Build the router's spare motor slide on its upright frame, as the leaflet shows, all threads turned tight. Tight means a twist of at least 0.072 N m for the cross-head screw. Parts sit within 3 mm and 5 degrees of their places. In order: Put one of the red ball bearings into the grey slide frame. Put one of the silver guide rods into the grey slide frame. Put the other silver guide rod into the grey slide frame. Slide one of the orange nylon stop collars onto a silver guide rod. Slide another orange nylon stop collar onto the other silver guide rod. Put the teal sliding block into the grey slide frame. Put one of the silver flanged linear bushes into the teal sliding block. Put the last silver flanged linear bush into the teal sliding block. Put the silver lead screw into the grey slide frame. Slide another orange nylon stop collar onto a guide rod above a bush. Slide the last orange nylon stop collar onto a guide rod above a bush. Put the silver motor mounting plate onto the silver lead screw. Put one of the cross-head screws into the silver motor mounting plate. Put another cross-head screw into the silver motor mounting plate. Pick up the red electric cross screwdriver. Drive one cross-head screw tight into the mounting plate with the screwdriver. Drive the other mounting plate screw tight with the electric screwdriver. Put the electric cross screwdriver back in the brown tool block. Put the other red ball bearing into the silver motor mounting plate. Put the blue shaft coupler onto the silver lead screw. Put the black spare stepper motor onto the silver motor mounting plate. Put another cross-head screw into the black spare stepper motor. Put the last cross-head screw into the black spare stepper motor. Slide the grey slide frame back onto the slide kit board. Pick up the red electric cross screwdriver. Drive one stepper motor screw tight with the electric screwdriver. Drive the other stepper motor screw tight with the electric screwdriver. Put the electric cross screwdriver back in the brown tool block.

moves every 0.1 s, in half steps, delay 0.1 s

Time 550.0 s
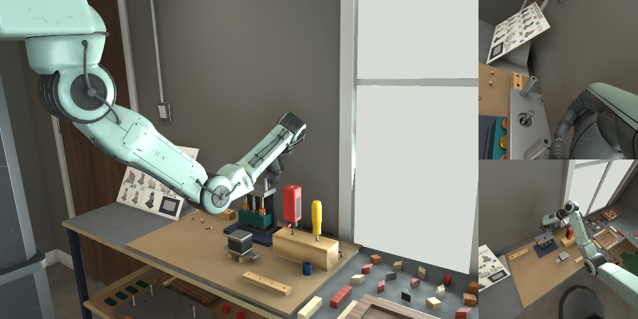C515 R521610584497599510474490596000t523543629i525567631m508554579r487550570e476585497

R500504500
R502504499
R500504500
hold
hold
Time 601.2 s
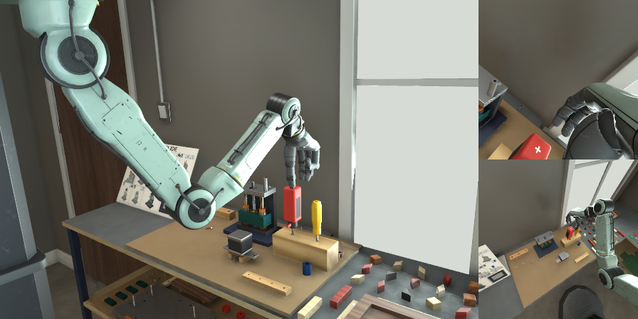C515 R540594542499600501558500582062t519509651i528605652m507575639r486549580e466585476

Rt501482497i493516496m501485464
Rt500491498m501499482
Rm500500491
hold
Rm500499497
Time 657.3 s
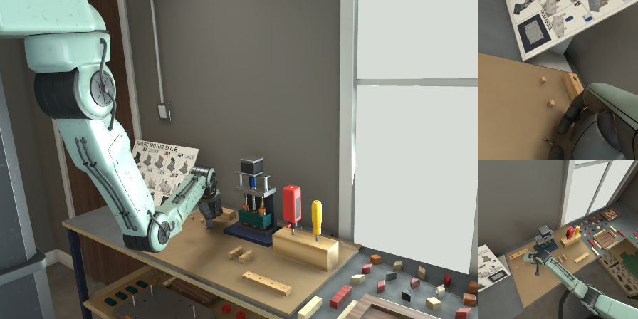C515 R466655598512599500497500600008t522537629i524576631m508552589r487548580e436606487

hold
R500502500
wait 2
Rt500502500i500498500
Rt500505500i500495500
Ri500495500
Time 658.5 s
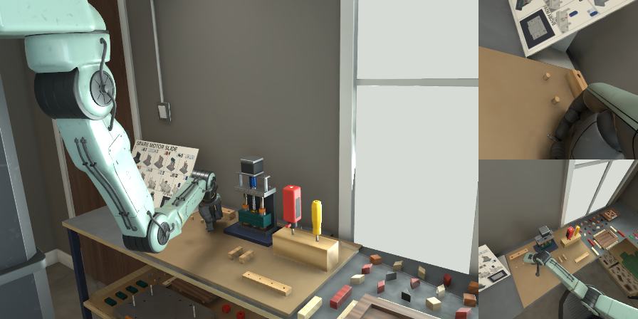C515 R466657599512599501497500600000t522543629i525567631m508552589r487548580e436606487

Rt500505500
Rt500505500
Rt500501499i500498499
R500502500t500502497i501496497m500500496r500500497
Rr500500496
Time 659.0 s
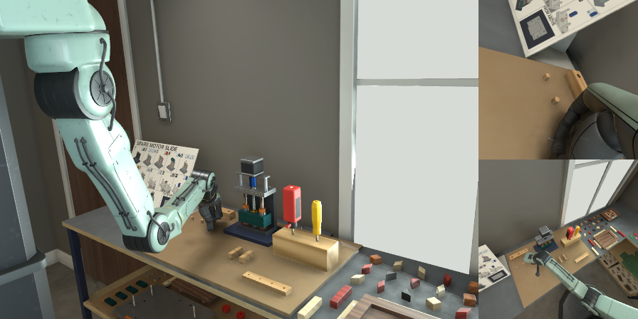C515 R466657598512599501497500600000t522547629i525564631m508552589r487548579e436606487

Rt501503499i501495498m500500496
Rm500500496r500500497
Rm500500496r500500497
Rm500500496r500500497
R500500500m500500496r500501497
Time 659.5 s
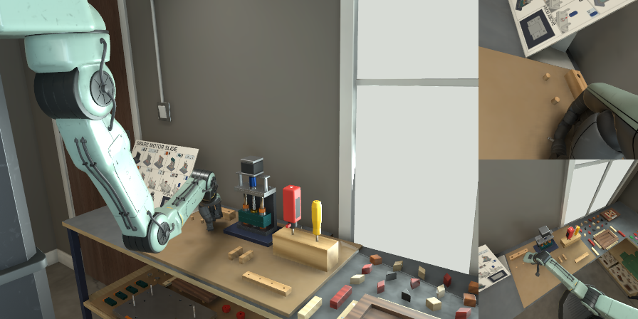C515 R466657599512599501497500600000t522546629i525563631m508553582r487548574e436606487

R500494500
R500486500m500501498r500501498
R500480500
R500480500r500501498
R500482500
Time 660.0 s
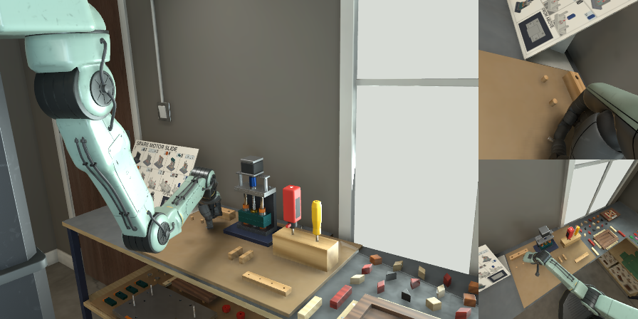C515 R465654598512599501497500600000t522546629i525562631m508554578r487550570e436606488

R500484500
R500488500
R500496500
hold
hold
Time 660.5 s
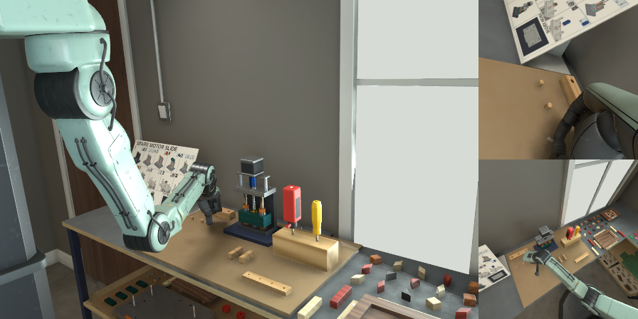C515 R465651598512599501497500600000t522546629i525562631m508554578r487550569e436606488

R500492500500500497500
R500480500501500492500
R499464498501502482500
R500450497503502470500
R506442498503502465500
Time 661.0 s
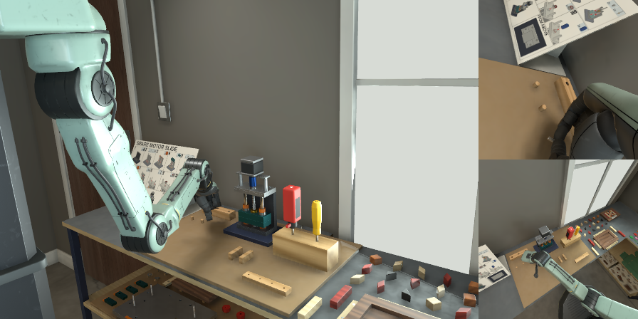C515 R466644598526597502497498600000t522546629i525562631m508554578r487550569e433607487

R512442496502504463500
R516442495502506463500
R516442495504504462500
R518442497504504462500
R519444495501506462500
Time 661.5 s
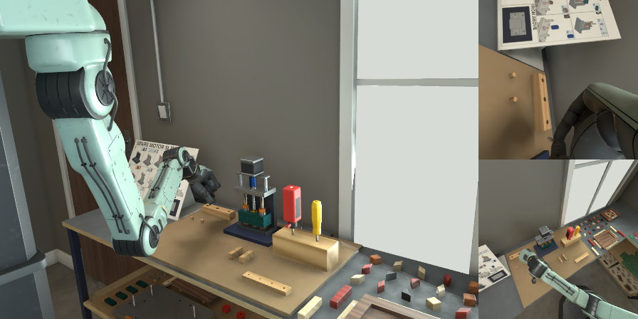C515 R472627597558582504501495600000t522546629i525562631m508554578r487550569e428608485

R519444495501506462500
R519444495502506463500
R522446496502506463500
R524448495501506462500
R528452494501506462500
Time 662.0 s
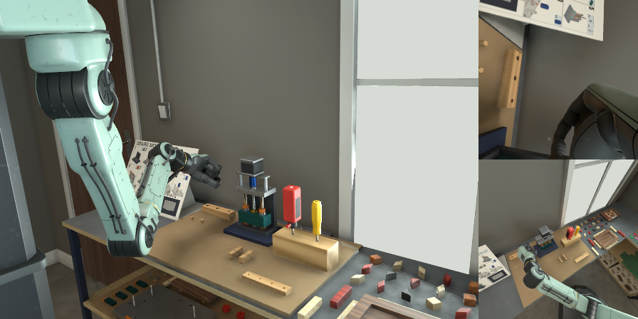C515 R479610596582557501504492600000t522546629i525562631m508554578r487550569e425608485

R531454494501506462500
R535456493499506463500
R540460493499506463500
R544462492501508462500
R544466492501508464500
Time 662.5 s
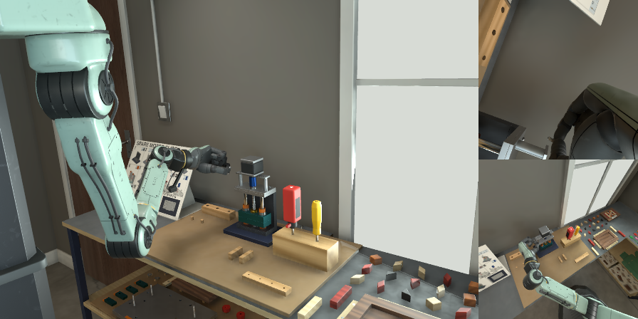C515 R490597594597524495507490599000t522546629i525562631m508554578r487550569e425608485

R538480494500506470500
R529494495500504477500
R515502496500502487500
R504506499
hold
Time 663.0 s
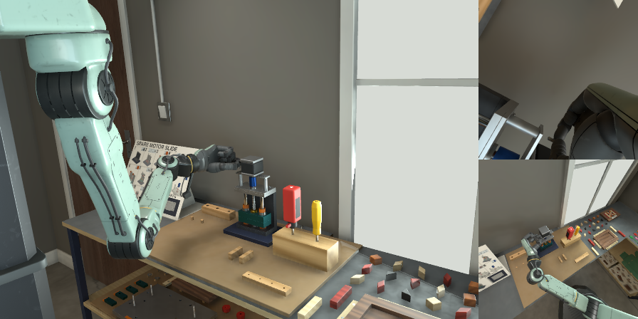C515 R497594592599507492509488599000t522546629i525562631m508554578r487550569e426609484

R500502500
hold
hold
R500504500
R500510497
R500512497
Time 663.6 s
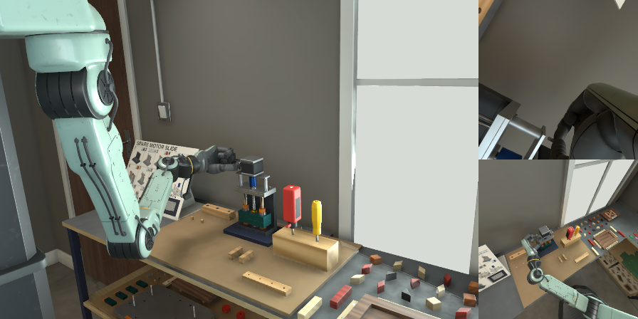C515 R497595592599507492509488599000t522546629i525562631m508554578r487550569e426609483

R499508498i501495496
R500506500
R500506500
R500506500
R500504500
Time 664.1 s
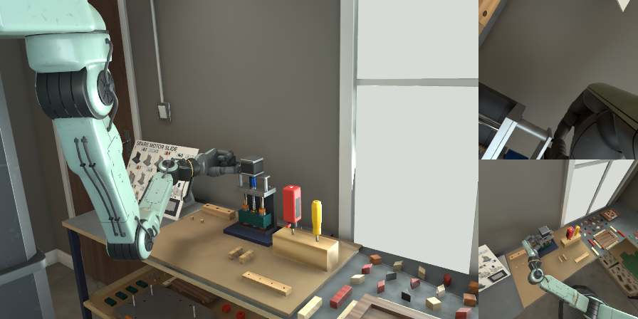C515 R497597592599507492509488599000t522546629i525562631m508554578r487550569e426609483

hold
hold
R500502500
R500504500
R500504500
hold
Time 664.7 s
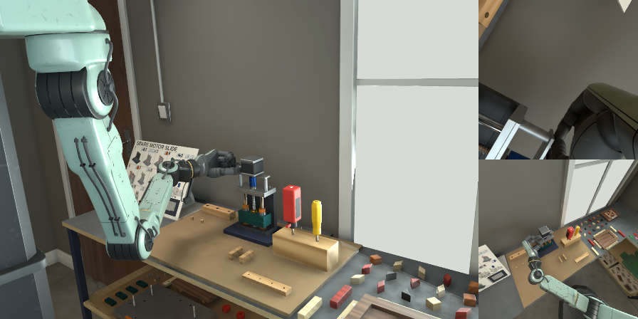C515 R497598592599507492509488599000t522546629i525562631m508554578r487550569e426609483

hold
Rt501502499i501496497
Rt500501500i500499499
Rt500499500i500501500
hold
Rt500498500i500501500
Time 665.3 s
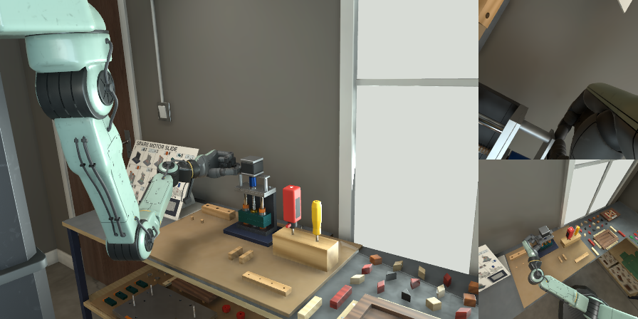C515 R497598592599507492509488599000t522546629i525563631m508554578r487550569e426609483

Ri500501500
Rt500497500i499505500m500500502r500499502
Rt500494500i499509500r500499505
Rt500493500i499508500m500500503r500499507
Rt500494501m500497506r500499507
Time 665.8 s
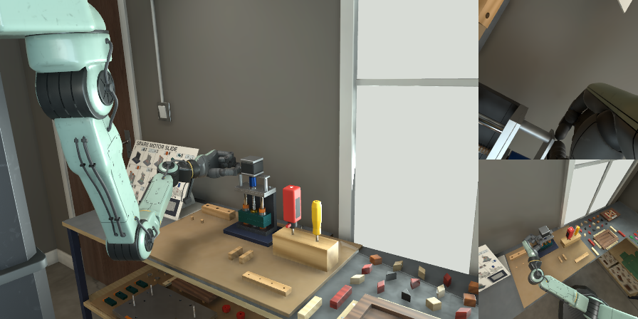C515 R497598592599507492509488599002t522541629i524571631m508554580r487549573e426609483

Rt500497500m500499508r500499505
Rt500499500m500500507
Rt500502500
Rr500500501
Rt500502500
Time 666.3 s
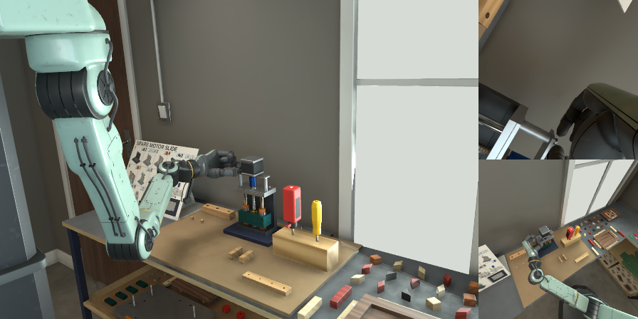C515 R497598592599507492509488599005t522538629i524573631m508552589r487548579e426609483

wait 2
R500494500
R499486498
R498480497501504504500
R494478495503508510500
R485490494505514519500
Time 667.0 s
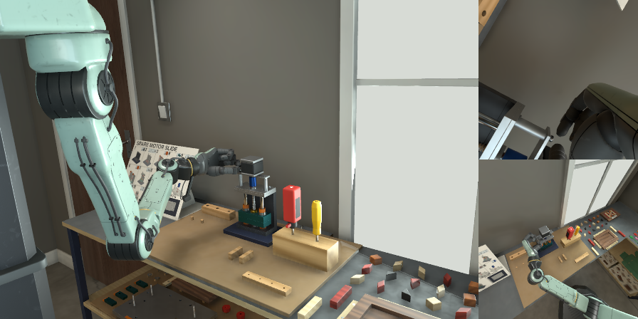C515 R496596592599509491510488599005t522539629i524573631m508552589r487548580e426609483

R481504492508518527500
R482510489509522528500
R482512489510522530500
R482512489510522530500
R483510488512522529500
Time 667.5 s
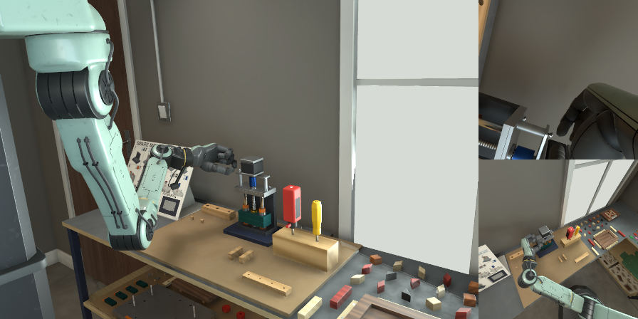C515 R491598588590535475532485594005t522539629i524573631m508552589r487548580e425605493

R483512488513522528500
R482512486515520526500
R482512486518520527500
R482512486519522525500
R485512486518522524500
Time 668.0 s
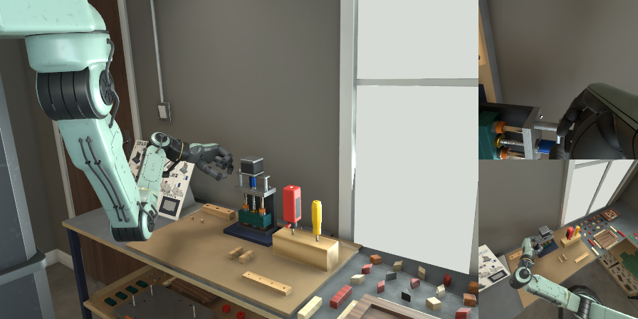C515 R485602584572561466553483583005t522539629i524573631m508552589r487548580e425602498

R485514486518520524500
R488514487520520523500
R491512484521522521500
R494512485523522520500
R495514486523520520500
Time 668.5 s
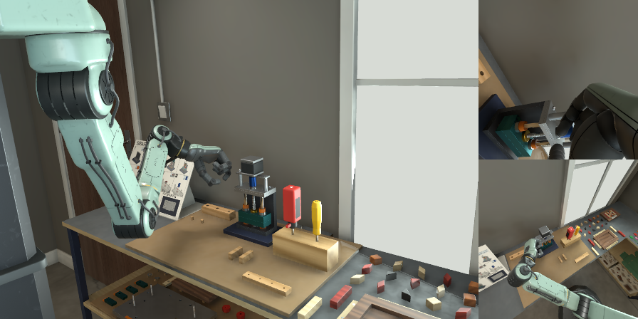C515 R481607580552579467570482569005t522539629i524573631m508552589r487548580e426602498

R495514486523520520500
R498512487525520519500
R500512487523522517500
R502514486525522516500
R503514488526520515500
